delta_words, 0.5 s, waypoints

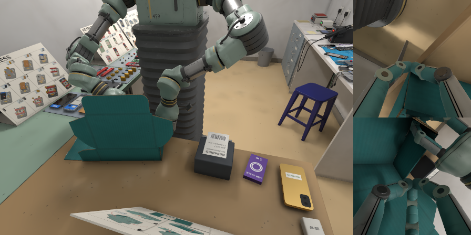R -155 420 538, 72 67 -19, 68 -73 1, 0, tips 0 -7 147, 5 4 148, -7 4 147. L -71 536 610, -15 99 7, 72 16 -67, 4, tips 0 4 146, 5 -4 148, -17 -8 144. Base. Camera 555, -3 61 79, 100 4 0

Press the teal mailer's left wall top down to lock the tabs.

R right 80 down 30 near 28 tipnear 1 ccw 5 tipright 1t500504498i494497497m506497497 L right 1 tipaway 0 open 13t500480487i470519474m515510490 B500500500
